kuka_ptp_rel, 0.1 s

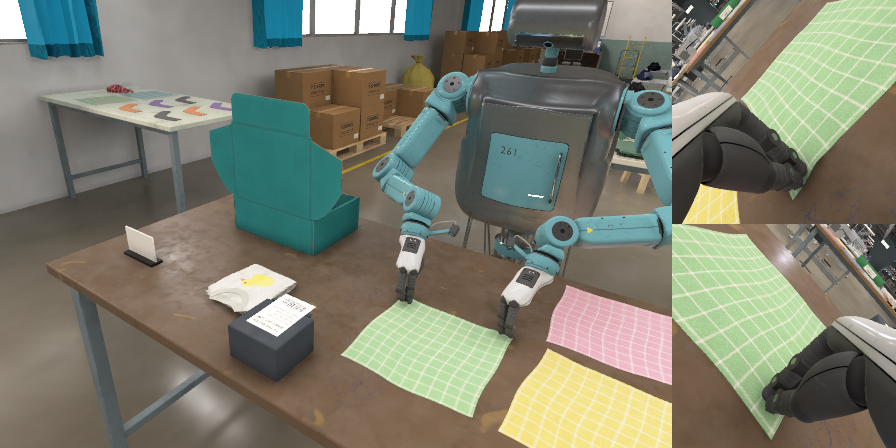R joints 44 22 -50 89 15 -63 39, 584 -108 816, 11 2 -99, 98 19 11, 0, tips 14 44 124, 22 50 125, 4 48 125. L joints 62 31 -79 92 21 -59 64, 571 113 816, 10 -2 -99, -98 16 -11, 0, tips 14 -45 125, 23 -49 125, 4 -47 126. Torso joints 301. Base. Camera 1413 230 1395, -76 -50 -42, -56 83 3

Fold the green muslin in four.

R: PTP_REL {A1 -1.47, A2 1.42, A3 -0.14, A4 3.16, A5 -0.57, A6 -0.80, A7 0.92}
L: PTP_REL {A1 -0.83, A2 1.05, A3 -0.14, A4 2.79, A5 -0.79, A6 -0.96, A7 0.50}
L: GRIP(0.3)
